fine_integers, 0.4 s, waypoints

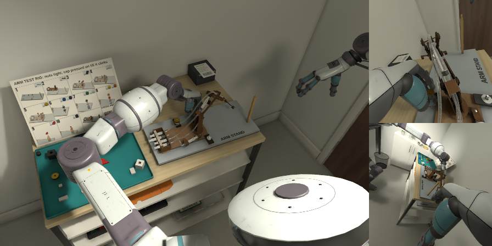R 804 -448 223, 0 1 -100, 9 100 1, 119, tips 21 -14 152, 30 130 154, 6 130 155. L 865 73 62, -12 -14 -98, -76 64 0, 16, tips 25 -38 152, 34 -74 153, 8 -75 153. Base. Camera -36 240 1015, 66 -9 -75, -10 -99 4
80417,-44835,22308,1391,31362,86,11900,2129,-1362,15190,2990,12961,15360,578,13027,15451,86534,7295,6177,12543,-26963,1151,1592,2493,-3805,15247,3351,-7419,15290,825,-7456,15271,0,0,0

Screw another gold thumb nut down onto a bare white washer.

80413,-44979,22217,1392,31372,107,11900,2125,-1353,15192,2996,12954,15362,572,13023,15453,86788,6990,6185,3917,-29243,438,139,2199,-5253,14828,3252,-7161,15242,830,-7025,15123,20,-30,-4
